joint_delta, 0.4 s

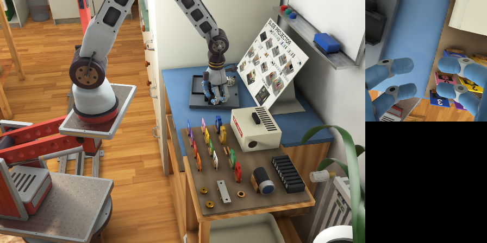R joints -14 26 120 1 34 71, 734 119 118, 1 1 -100, 55 -84 -1, 27, tips 18 -21 131, 18 22 130, -18 21 131, -18 -20 130. Torso joints 412. Base. Camera 821 -1081 924, -14 78 -61, 99 17 -1

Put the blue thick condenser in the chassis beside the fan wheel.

R577508514490479563500t500500500i500500500m500500500r500500500 B500500500
